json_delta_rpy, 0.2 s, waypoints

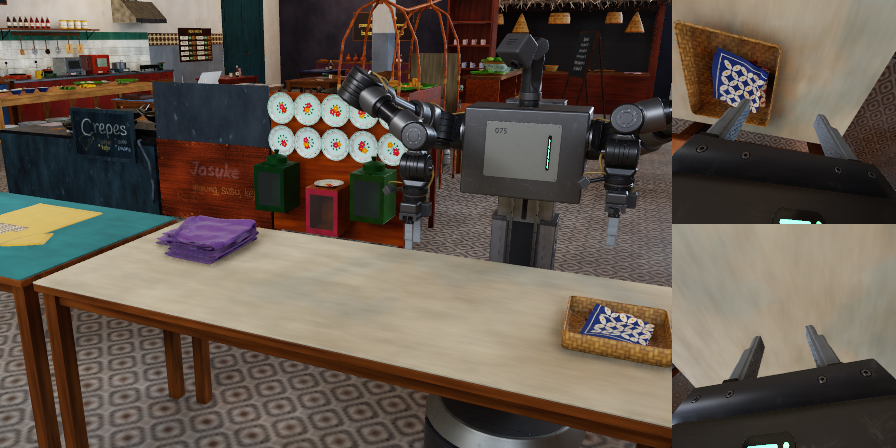R 461 -221 152, 0 0 -100, -100 0 0, 59. L 379 270 212, 0 0 -100, -100 0 0, 90. Base. Camera 2003 256 689, -87 -40 -29, -42 91 0

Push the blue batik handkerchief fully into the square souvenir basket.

{"done": true}
